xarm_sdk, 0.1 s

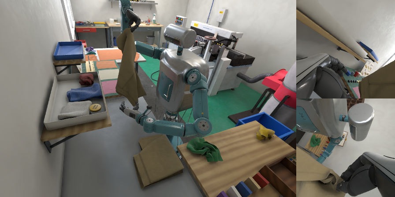R 378 -112 671, 50 67 -56, -79 61 3, 0, tips 16 36 125, 21 50 126, 4 51 126. L 463 139 278, -28 -96 -9, -96 28 0, 70, tips 15 -5 125, 21 -89 125, 4 -89 125. Base. Camera 667 834 860, -35 -73 -59, -92 38 7
right.set_servo_cartesian([378.3, -112.0, 670.7, 176.9, 56.1, -130.5])
right.set_gripper_position(0)
right.move_thumb(15.7, 35.9, 125.3)
right.move_index(20.9, 50.0, 125.6)
right.move_middle(3.9, 50.6, 126.3)
left.set_servo_cartesian([463.3, 139.4, 278.4, -177.9, -84.6, -108.4])
left.set_gripper_position(616)
left.move_thumb(14.7, -4.8, 124.6)
left.move_index(21.2, -89.4, 125.3)
left.move_middle(4.2, -89.3, 125.5)
base.move(0.0, 0.0, 0.0)

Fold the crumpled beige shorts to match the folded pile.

right.set_servo_cartesian([377.4, -112.6, 670.7, 180.6, 56.0, -125.9])
right.move_thumb(19.3, 72.2, 107.6)
right.move_index(18.5, 26.4, 113.5)
right.move_middle(4.9, 38.3, 119.4)
left.set_servo_cartesian([463.2, 139.5, 278.4, -178.0, -84.6, -108.2])
left.set_gripper_position(619)
left.move_thumb(14.8, -4.5, 124.6)
left.move_index(21.1, -89.6, 125.3)
left.move_middle(4.2, -88.9, 125.5)
base.move(0.2, 0.0, 0.0)
